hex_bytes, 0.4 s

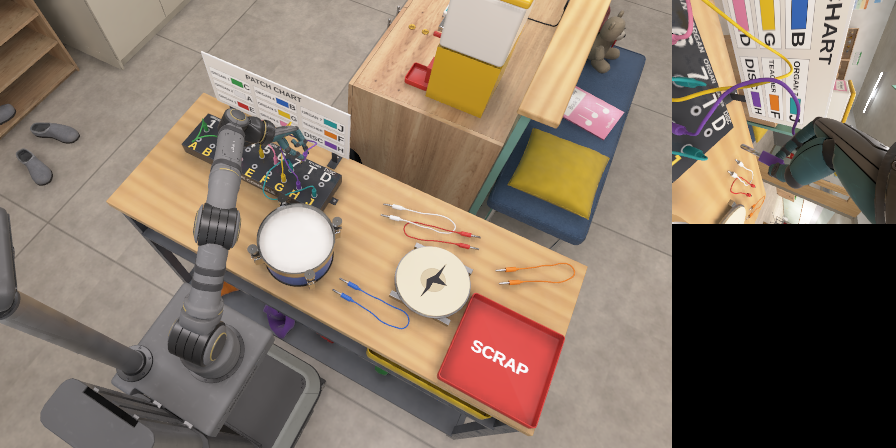R -92 1039 743, 59 68 -42, 57 1 82, 1, tips 13 29 104, 13 49 105, 6 37 53. Base. Camera 1259, 0 89 45, 100 0 0

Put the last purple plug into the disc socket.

A418F5B0B9195AE8CDFFF8008008008017EB7FD80180D7F5800800800
